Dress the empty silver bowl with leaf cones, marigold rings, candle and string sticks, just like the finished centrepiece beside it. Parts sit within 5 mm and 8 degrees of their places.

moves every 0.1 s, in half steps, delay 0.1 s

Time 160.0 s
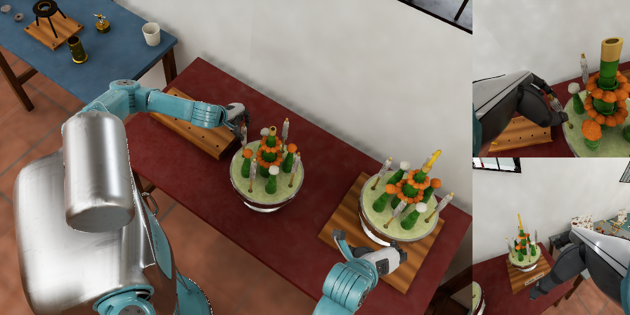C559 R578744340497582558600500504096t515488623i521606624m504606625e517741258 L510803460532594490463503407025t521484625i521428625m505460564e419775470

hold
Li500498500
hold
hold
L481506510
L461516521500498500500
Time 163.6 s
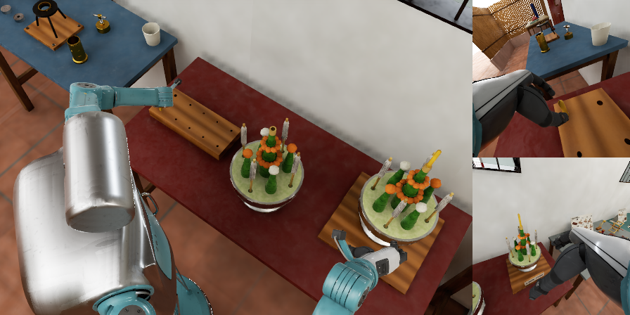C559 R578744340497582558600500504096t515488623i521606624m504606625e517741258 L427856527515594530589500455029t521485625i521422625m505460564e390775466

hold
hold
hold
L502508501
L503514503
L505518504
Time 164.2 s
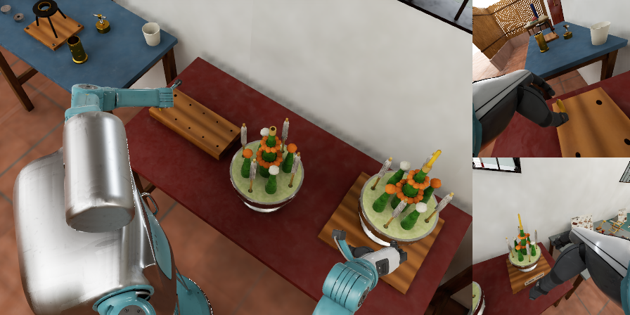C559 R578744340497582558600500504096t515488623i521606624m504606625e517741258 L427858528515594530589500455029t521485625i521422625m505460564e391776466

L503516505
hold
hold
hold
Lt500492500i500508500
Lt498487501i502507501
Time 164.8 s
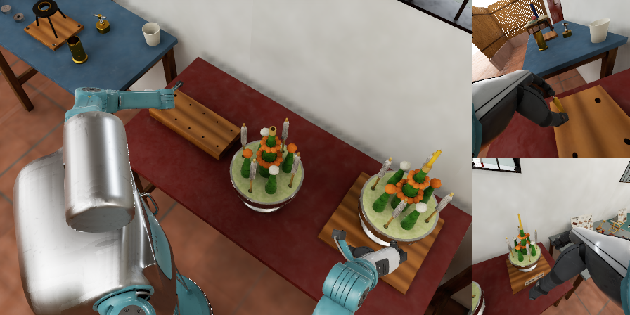C559 R578744340497582558600500504096t515488623i521606624m504606625e517741258 L427859528515594531589500455023t521481625i521426625m505460564e393778465

Lt498487501i502507501
L500502500t499486500i501507501
Lt501488499i500507500
Lt501492499i499507500
Li499507500
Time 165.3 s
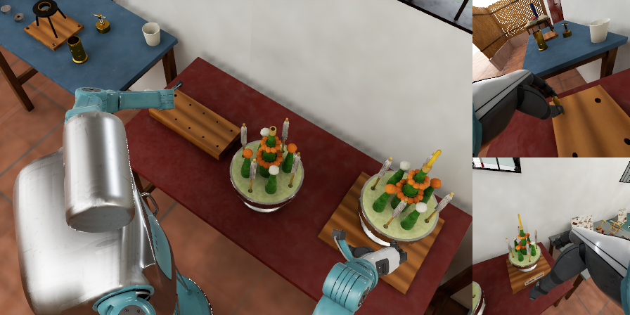C559 R578744340497582558600500504096t515488623i521606624m504606625e517741258 L427860528515594531589500455001t521464625i522436626m505460564e393778465

Lt500498500i499507500
Lt501496499i499508499
Lt501494499i499509498
Lt501492498i499511497
Lt501491497
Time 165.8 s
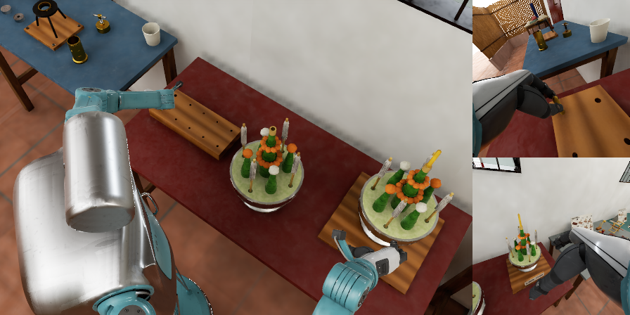C559 R578744340497582558600500504096t515488623i521606624m504606625e517741258 L427860528515594531589500455000t521464625i521442627m505460564e393778465

Lt501490497
L500490500t502488496
L500472500t502488496
L500454500
L500442500e477458520
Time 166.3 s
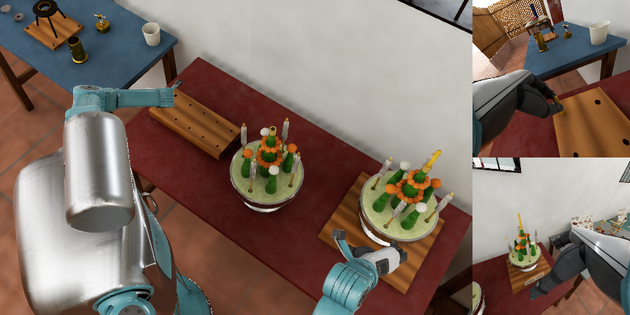C559 R578744340497582558600500504096t515488623i521606624m504606625e517741258 L427853528515594531589500455000t521463625i521441627m505460564e390775467

L507432495500502500500e476450524
L519422487500504500500e478444526
L532418475500508500500
L550416464500516500500
L562422453497522500500
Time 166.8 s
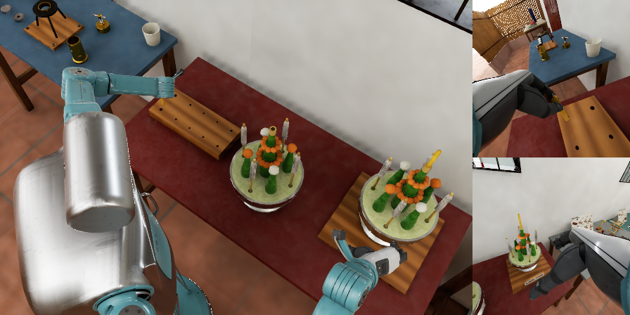C559 R578744340497582558600500504096t515488623i521606624m504606625e517741258 L434835523517594530586501449000t521463625i521441627m505460564e385762473

L566426448497528500500
L564432450500534500500
L562436453500538500500e504456517
L560438454500538500500e507456516
L559440456500538500500e508458515
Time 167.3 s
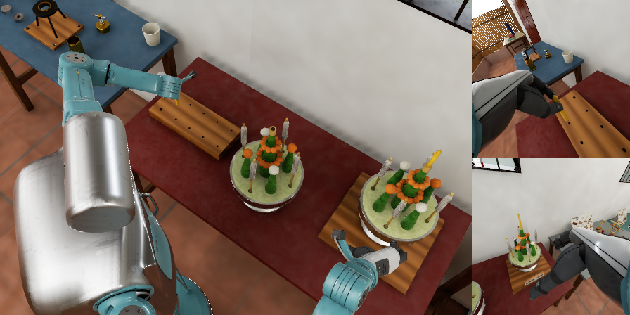C559 R578744340497582558600500504096t515488623i521606624m504606625e517741258 L450817510525594524568501426000t521463625i521441627m505460564e386751477

L559442456498538499500e511464512
L559442456498538499500
L560442454500538500500
L560442454500540500500
L560442454499540502500e521474510
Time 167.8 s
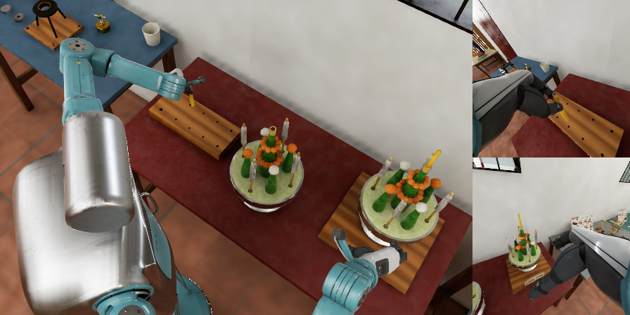C559 R578744340497582558600500504096t515488623i521606624m504606625e517740258 L467800497532594513535501406000t521463625i521441627m505460564e390742480

L560444454498538499500e519494506
L563442454498538499500e519520503
L563442454498538499500
L563442454500538500500
L562444456500538500500
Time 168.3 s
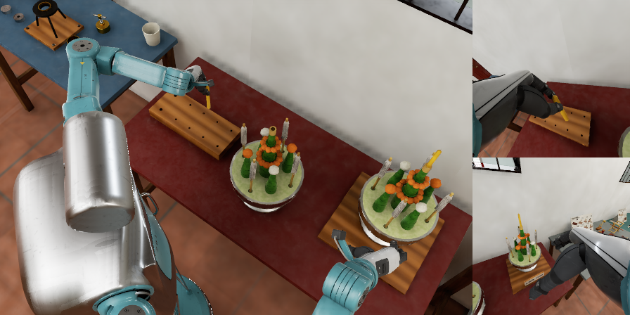C559 R578744340498582558600500504096t515488623i521606624m504606625e517741258 L481787486534594502505500400000t521463625i521441627m505460564e397748480

L562444453500540500500
L562444453500540500500
L562444453500538497500
L564446453498538499500
L567446449498538499500
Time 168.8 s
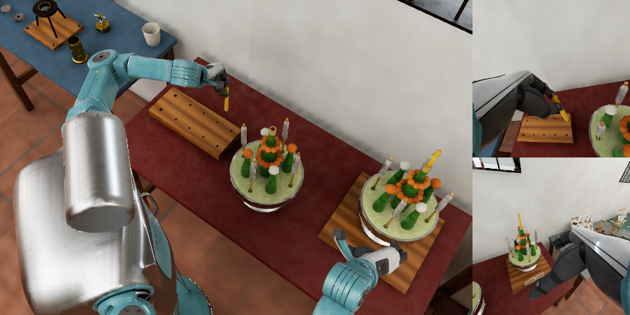C559 R578744340498582558600500504096t515488623i521606624m504606625e517741258 L498772473533594490471500404000t521463625i521441627m505460564e412757480

L569446444500536500500
L573448439501532498500
L576454433500528500500e598490481
L577460432498522499500e589472482
L574464432498514499500e584468479
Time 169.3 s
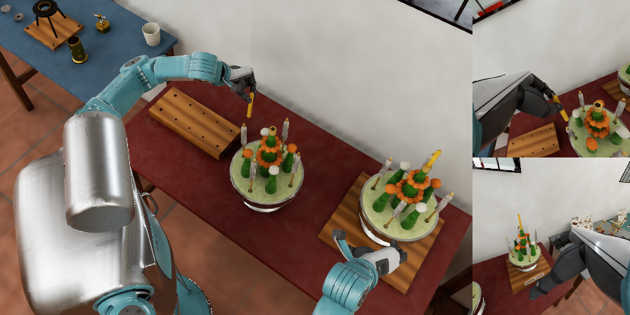C559 R578744340498582558600500504096t515488623i521606624m504606625e517741258 L517760457528594482446500416000t521463625i521441627m505460564e437756475

L562472443500508497500e569472478
L542484460e543476487
L524492478500502500500e522480495
L512496489e508490499
L507496495
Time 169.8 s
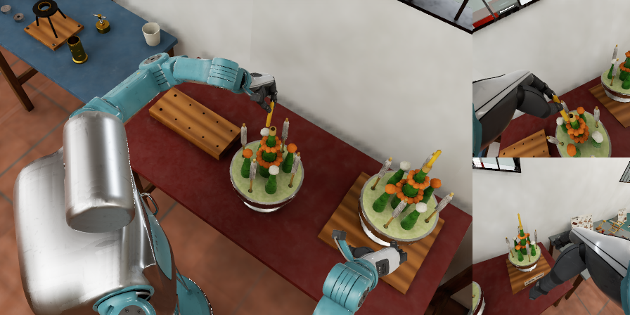C559 R578744340497582558600500504096t515488623i521606624m504606625e517741258 L527755447528594481443500418000t521463625i521441627m505460564e448750472

hold
L501500498
hold
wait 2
L503500500
L506500500
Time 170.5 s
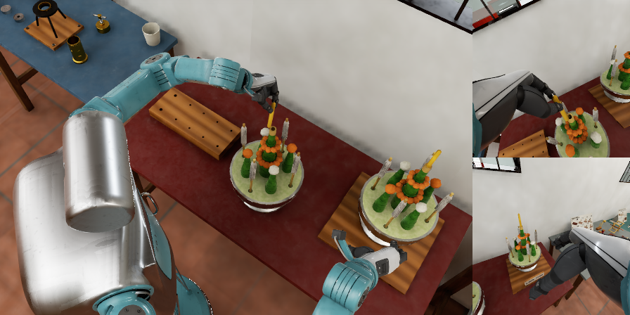C559 R578744340497582558600500504096t515488623i521606624m504606625e517740258 L528755447528594481443500418000t521463625i521441627m505460564e449749472

L510502501
L510502501
L510504501
L508506499
L507508501
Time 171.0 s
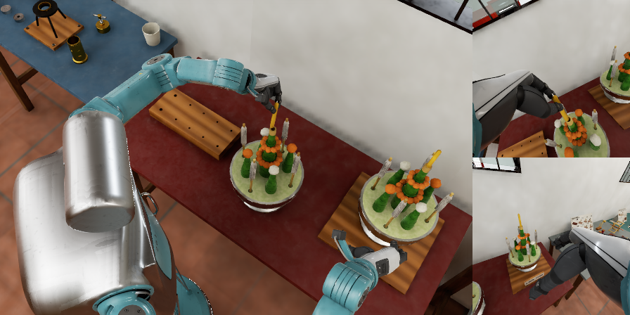C559 R578744340497582558600500504096t515488623i521606624m504606625e517740258 L530756447528594481443500418000t521463625i521441627m505460564e450750471

L504510501
L503510500
L500510500
L500510500
L500512500
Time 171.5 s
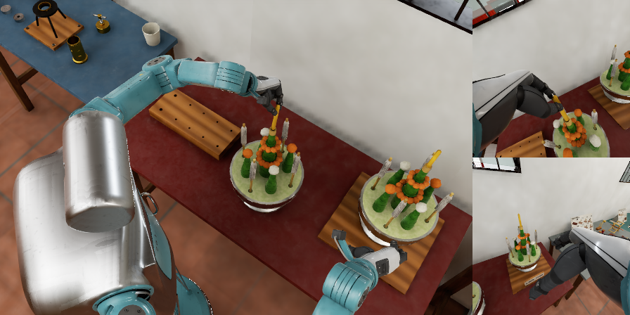C559 R578744340497582558600500504096t515488623i521606624m504606625e517740258 L530759447528594481443500418000t521463625i521441627m505460564e450751471

L500512500501500498500
L498510496504500495500
L495508493507500495500
L495508493507500495500
L495508493507500495500
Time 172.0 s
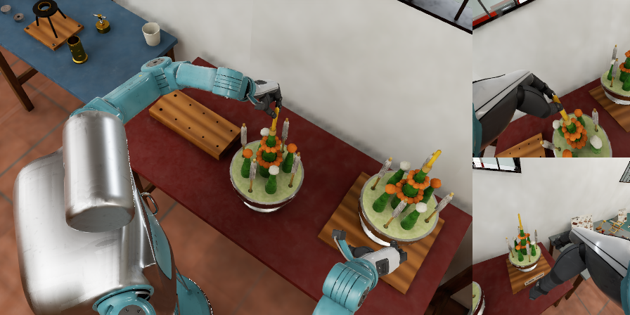C559 R578744340497582558600500504096t515488623i521606624m504606625e517740258 L530761446531594484443505418000t521463625i521441627m505460564e448753471

L497508495507500495500
L497510495505500497500
L498510496504500498500
L498512499
L500512500
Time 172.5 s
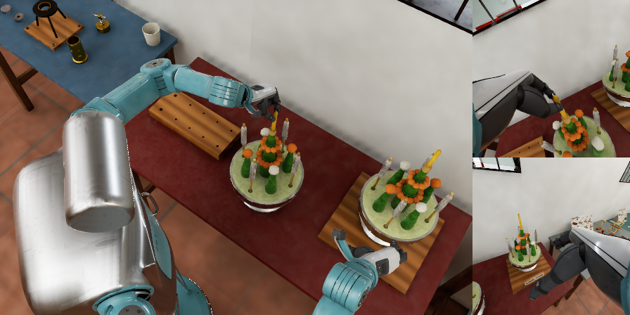C559 R578744340497582558600500504096t515488623i521606624m504606625e517740258 L529764445533594488443510419000t521463625i521441627m505460564e447754471

hold
L500500500
hold
hold
hold
hold
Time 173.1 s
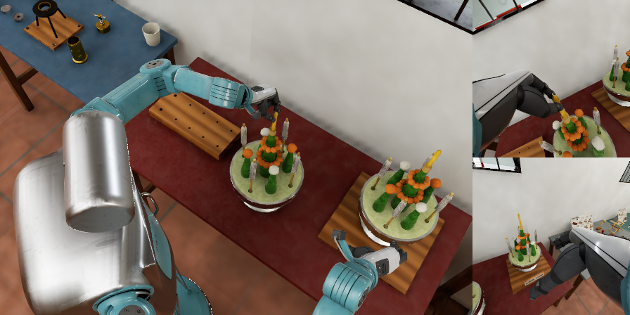C559 R578744340497582558600500504096t515488623i521606624m504606625e517740258 L529764445533594488443510418000t522463625i521441627m505460564e447755471

hold
Lt499502500i500506498
Lt505514500i500492501
Lt510522501i499485502
Lt510524500i498485502
Lt501523499i499490500
Lt494520498i500493499
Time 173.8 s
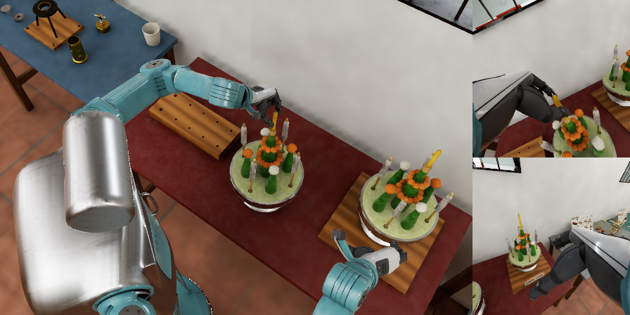C559 R578744340497582558600500504096t515488623i521606624m504606625e517740258 L529764445533594488443510418030t530489625i520427629m505460564e447755471

Lt492512499i501493499
Li501493499
Lt497501500i500492499
Li500491498
Li500490498
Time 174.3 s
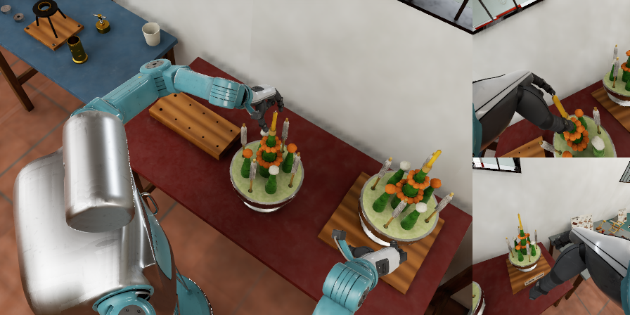C559 R578744340497582558600500504096t515488623i521606624m504606625e517740258 L529764445533594488443510419048t522500624i521415627m505460564e447755471

Li501491498
Li500494499
hold
L492496506
L479488516
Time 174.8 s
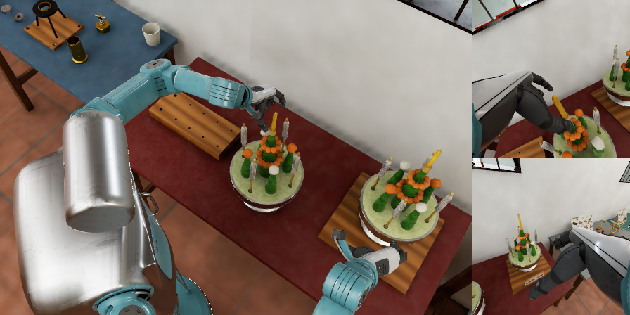C559 R578744340497582558600500504096t515488623i521606624m504606625e517740258 L529764445533594488443510419052t522500624i521407625m505460564e447755471

L458478530
L440466546
L428458557
L422456560
L422456560
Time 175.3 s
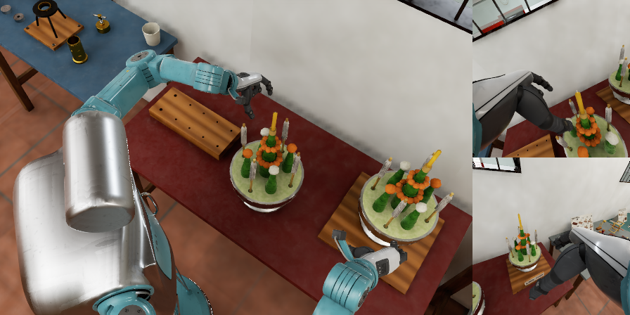C559 R578744340497582558600500504096t515488623i521606624m504606625e517740258 L514755457534593488443510418052t522500624i521407625m505460564e431749479

L425456557
L438464547
L459474533
L476486519
L488492511
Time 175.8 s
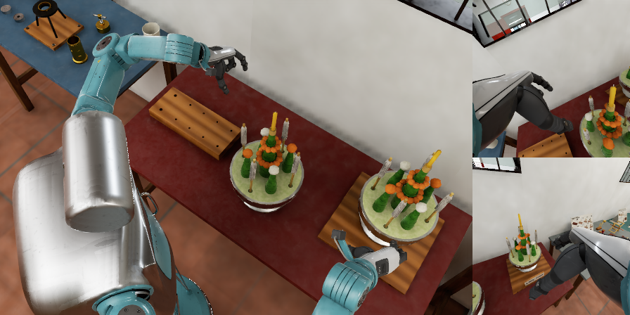C559 R578744340497582558600500504096t515488623i521606624m504606625e517740258 L500747468533594488443510419052t522500624i521407625m505460564e413742483

L493496508
hold
hold
hold
hold
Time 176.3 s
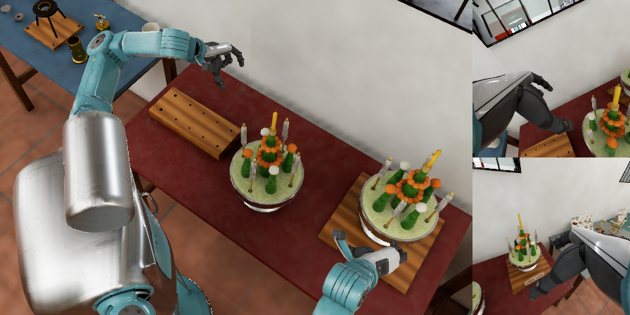C559 R578744340497582558600500504096t515488623i521606624m504606625e517740258 L499747469533594488443510418052t522500624i521407625m505460564e412741483

hold
hold
hold
hold
hold
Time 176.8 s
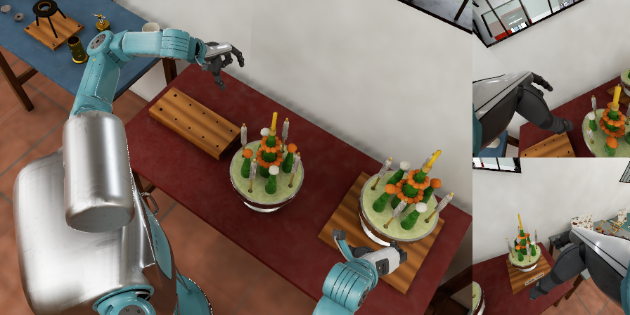C559 R578744340497582558600500504096t515488623i521606624m504606625e517740258 L499747469533594488443510418052t522500624i521407625m505460564e412741483

hold
hold
hold
hold
hold
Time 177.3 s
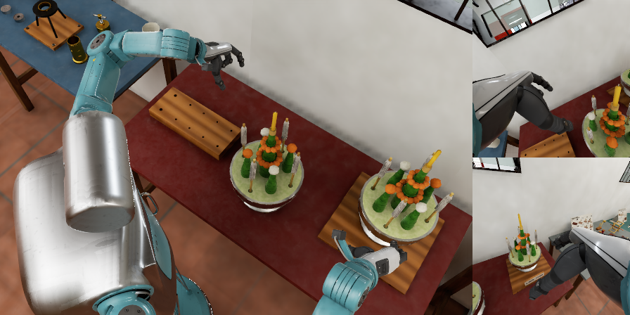C559 R578744340497582558600500504096t515488623i521606624m504606625e517740258 L499747469533594488443510418052t522500624i521407625m505460564e412741483

done
